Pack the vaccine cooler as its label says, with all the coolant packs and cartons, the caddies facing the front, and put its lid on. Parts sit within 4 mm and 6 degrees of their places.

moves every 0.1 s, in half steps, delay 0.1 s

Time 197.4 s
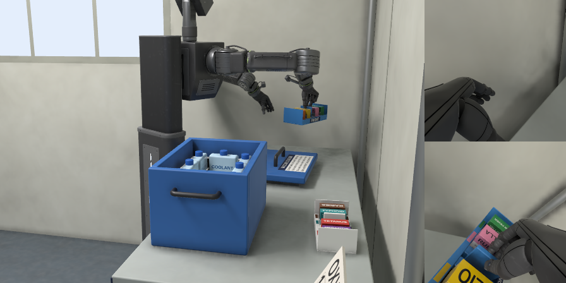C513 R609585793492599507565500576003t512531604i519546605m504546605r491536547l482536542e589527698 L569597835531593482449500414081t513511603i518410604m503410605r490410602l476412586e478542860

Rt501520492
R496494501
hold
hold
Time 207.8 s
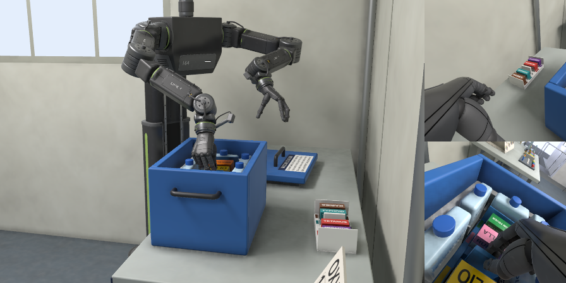C513 R500601583524597507471515405003t513531605i520546606m508546605r491536547l482536542e438521639 L552572655481593470415500553081t513511603i518410604m503410605r490410602l476412586e579517745

R484504499
R496508503
R505512505498502502500
R511518506494502511500
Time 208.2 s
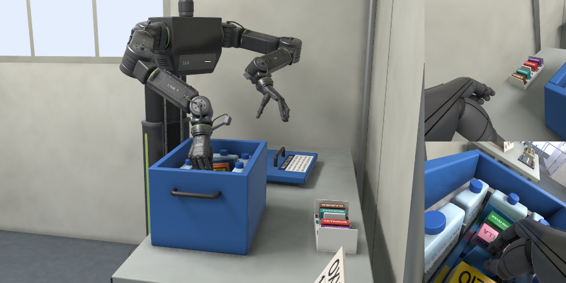C513 R499603583524597507471514405003t513530605i520545605m508546605r491536547l482536542e438522639 L551572655481593470415500553081t513511603i518410604m503410605r490410602l476412586e579517745

R514522508491502516500
R512516508492500514500
Rt504522491i498493497m496487493
hold
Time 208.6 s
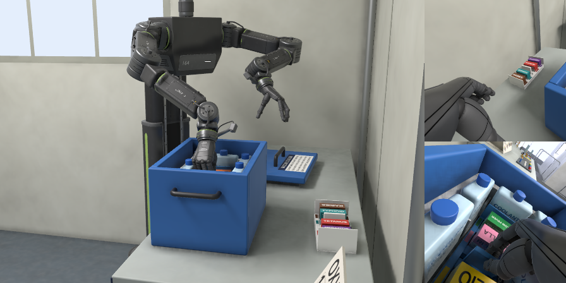C513 R500607583517599503469509405003t513530605i520545605m508546605r491536547l482536542e443524640 L552572655481593470415500553081t513511603i518410604m503410605r490410602l476412586e579518745

hold
R499516506495500507500
R502538510494498511500
R502552510494498511500
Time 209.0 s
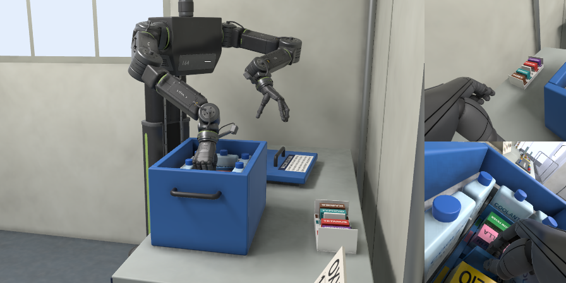C513 R500609583514599502469506405003t513530605i520545605m508546605r491536547l482536542e444525641 L551572655481593470415500553081t513511603i518410604m503410605r490410602l476412586e579517745

R501548508496498509500
R499532506497500505500
R497514507
R501502504
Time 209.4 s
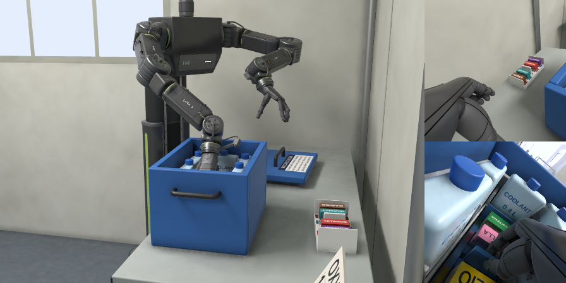C513 R500617584510600500470503405003t513530605i520545605m508546605r491536547l482536542e450531644 L552572655481593470415500553081t513511603i518410604m503410605r490410602l476412586e579517745

R505496503
R507496503
hold
hold
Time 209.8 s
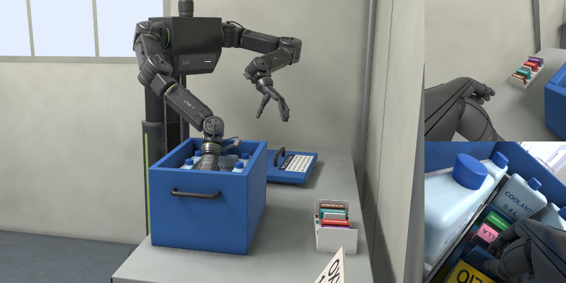C513 R501617584509600500470502405003t513530605i520545605m508546605r491536547l482536542e451532644 L551572655481593470415500553081t513511603i518410604m503410605r490410602l476412586e579517745

hold
R500498502t504517494i499495498m497489494
Rt501506498i500498499m499497498
R498496502t500499500i500501500m500501500
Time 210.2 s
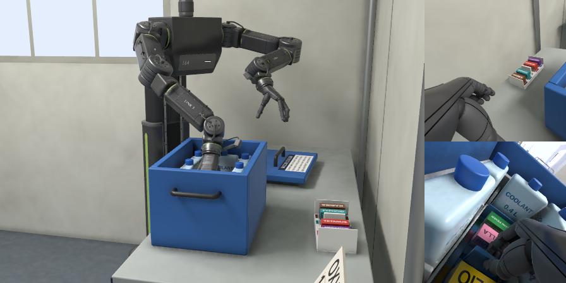C513 R501617584510600500470502405003t513530605i520546605m508546605r491536547l482536542e452532645 L551572655481593470415500553081t513511603i518410604m503410605r490410602l476412586e579518745

R499492504t500499500i500502500
R499474504t500498500i500502500m500502500e496480489
R500450502t500498500i500502500m500502500
R498416502t500495499i500506500m500506499r500499501l500499501
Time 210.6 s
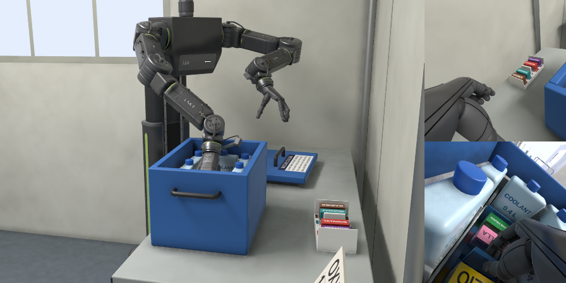C513 R501615584510600499470502405008t513528605i520548605m508548605r491536547l482536542e451531644 L552572655481593470415500553081t513511603i518410604m503410605r490410602l476412586e579518745

R498390502i500507500m499507500l501497502
R499374504r500498505l500499503
R499370504500498500500m498503500r500499504l501499505e458430481
R500380508500490502500m498501500l500499504e464436484
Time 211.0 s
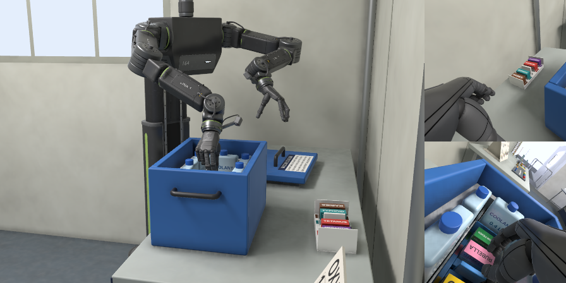C513 R501594584510600499470502405019t513523604i520555605m507555605r491534551l482534545e442518639 L551572655481593470415500553081t513511603i518410604m503410605r490410602l476412586e579518745

R503398514500482502500i500502500m498501500r500500502l500500502e464446491
R506426519500470502500r500500502l500500501e466464494
R506448519500462502500l500500501e463472499
R506464521500456502500r500500502l501499502
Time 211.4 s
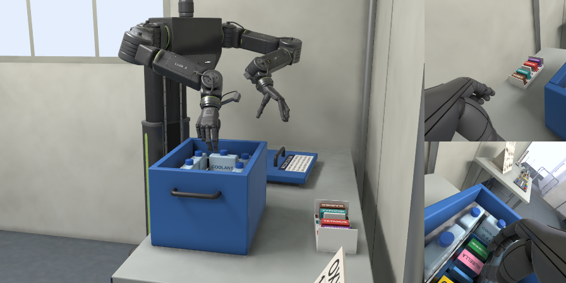C513 R502580586509600500485502401020t513523604i520556605m505556605r491534553l482533548e435510637 L551572655481593470415500553081t513511603i518410604m503410605r490410602l476412586e579518745

R506470523500454502500
R507474525500454502500r500500502
R507476527500454502500
R508480531500454500500
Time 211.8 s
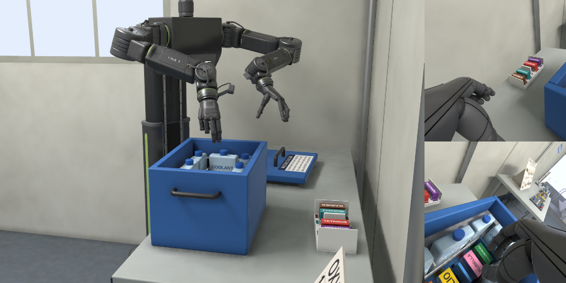C513 R503575590507600503513502401021t513523604i520556605m505556605r492534555l482532550e428507637 L551572655481593470415500553081t513511603i518410604m503410605r490410602l476412586e579518745

R510480533500454500500
R508482533500454500500
R511484535500454500500e484488501
R511486535498454500500
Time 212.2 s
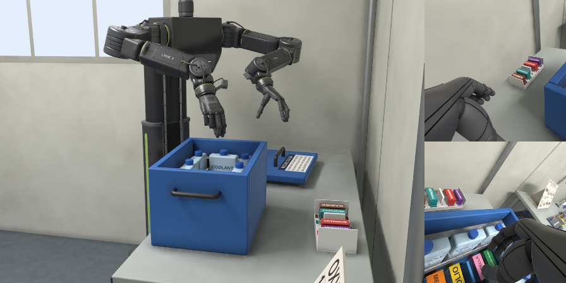C513 R504573595506600504536501407021t513523604i520556605m505556605r492534555l482532550e424506638 L551572655481593470415500553081t513511603i518410604m503410605r490410602l476412586e579518745

R511488535498454500500
R509490535500454502500
R511490535500454502500
R511492537500454500500
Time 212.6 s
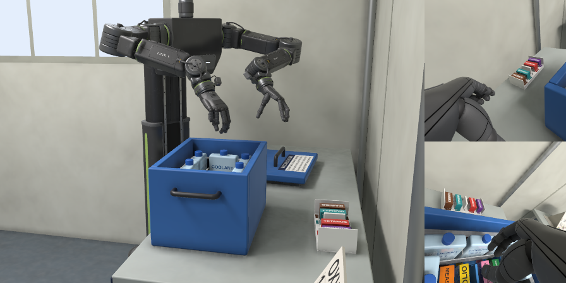C513 R506571601503600505564501423021t513523604i520556605m505556605r492534555l482532550e420504638 L551572655481593470415500553081t513511603i518410604m503410605r490410602l476412586e580518745

R511492537498454500500
R511494537498454500500
R511494537498454500500
R511494537500454500500e504492497
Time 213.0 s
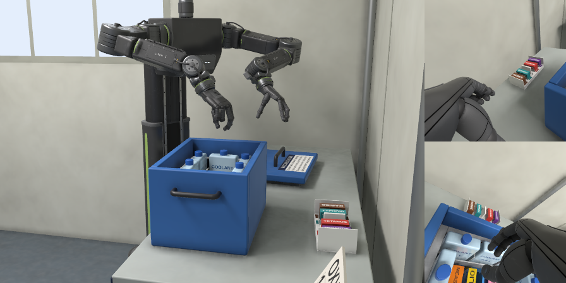C513 R508570607502600504582501443021t513523604i520556605m505556605r492534555l482532550e419504639 L551572655481593470415500553081t513511603i518410604m503410605r490410602l476412586e580518745

R511496537498454500500
R511496537498454500500
R511498537498454500500
R511498537500452500500
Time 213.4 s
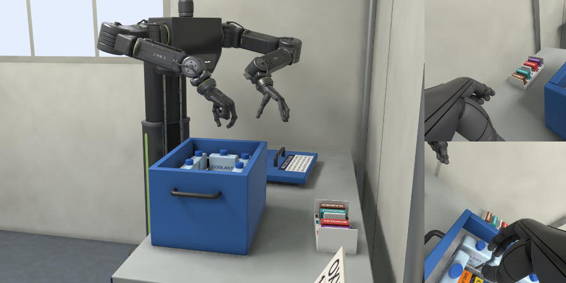C513 R510570612500600504594501465021t513523604i520556605m505556605r492534555l482532550e419503639 L551572655481593470415500553081t513511603i518410604m503410605r490410602l476412586e579518745

R511498537500452500500
R511498537498454500500
R511498537498454498500
R509500539498454498500
